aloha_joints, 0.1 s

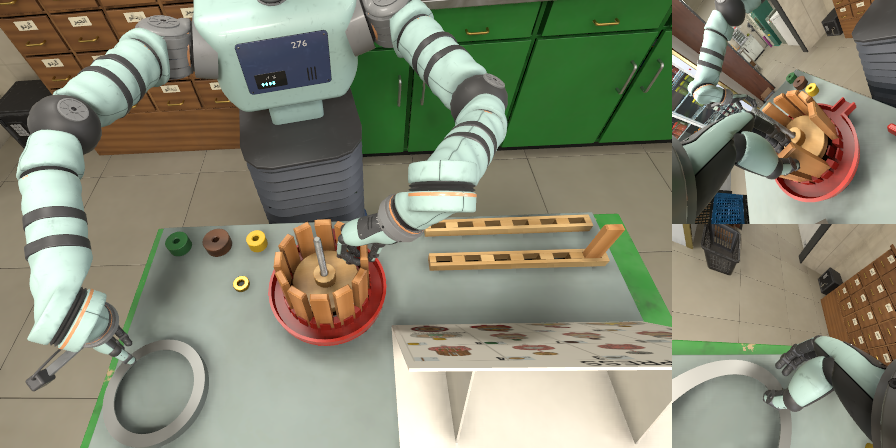R joints 105 46 -123 46 -89 106 -58, 612 -346 60, 24 17 -96, -78 -55 -29, 31, tips 13 17 105, 20 61 105, 6 61 105. L joints 85 37 -45 63 140 -110 -21, 571 74 161, -3 2 -100, 19 98 1, 8, tips 12 -28 105, 20 -49 105, 5 -49 106. Torso joints 220. Base. Camera 892 25 686, -60 2 -80, 15 98 -8
[1.482, 0.638, -0.781, 1.100, 2.438, -1.918, -0.368, 0.10, 0.012, -0.028, 0.105, 0.020, -0.049, 0.105, 0.005, -0.049, 0.106, 1.830, 0.799, -2.149, 0.808, -1.554, 1.854, -1.011, 0.38, 0.013, 0.017, 0.105, 0.020, 0.061, 0.105, 0.006, 0.061, 0.105, 0.220, 0.000, 0.000, 0.000]

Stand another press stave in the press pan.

[1.459, 0.634, -0.779, 1.107, 2.414, -1.900, -0.386, 0.00, 0.012, -0.037, 0.103, 0.019, -0.046, 0.104, 0.005, -0.045, 0.104, 1.830, 0.799, -2.149, 0.807, -1.553, 1.854, -1.012, 0.38, 0.013, 0.017, 0.105, 0.020, 0.061, 0.105, 0.006, 0.061, 0.105, 0.220, 0.000, 0.000, 0.000]
